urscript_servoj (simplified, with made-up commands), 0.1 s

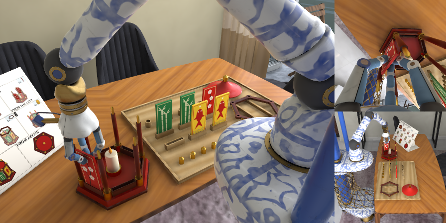R joints -52 43 3 92 -4 45 117, 364 415 898, 2 0 -100, 51 -86 1, 5, tips 0 -14 147, 6 6 146, -7 6 146. Torso joints 562. Base. Camera -162 483 1366, 71 -42 -57, -52 -86 -1
servoj([-0.9106, 0.7492, 0.0496, 1.6018, -0.0691, 0.7789, 2.0350])
rq_move(246)
set_thumb([0.000, -0.014, 0.147])
set_index([0.006, 0.006, 0.146])
set_middle([-0.007, 0.006, 0.146])
set_torso([0.562])
set_base([0.000, 0.000, 0.0000])

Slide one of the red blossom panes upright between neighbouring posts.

servoj([-0.9106, 0.7425, 0.0497, 1.6010, -0.0684, 0.7859, 2.0347])
rq_move(241)
set_thumb([0.000, -0.015, 0.146])
set_index([0.008, 0.007, 0.145])
set_middle([-0.009, 0.007, 0.145])
